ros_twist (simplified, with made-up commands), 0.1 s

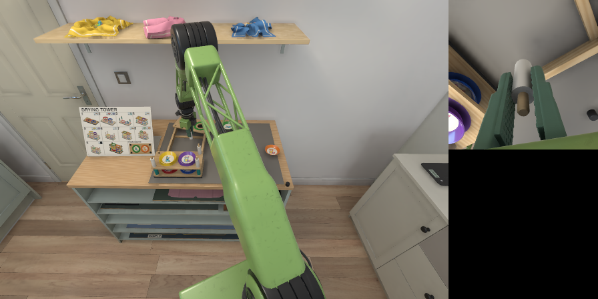R 966 -24 126, 0 -1 -100, 72 -70 1, 19. Base. Camera 14 163 921, 66 -28 -69, -39 -92 0

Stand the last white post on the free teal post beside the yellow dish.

twist: {linear: {x: 0.000, y: 0.000, z: 0.000}, angular: {x: 0.00, y: 0.00, z: 0.00}}
gripper: {position: 0.009}
cmd_vel: {linear: {x: -0.011, y: -0.016}, angular: {z: 0.15}}
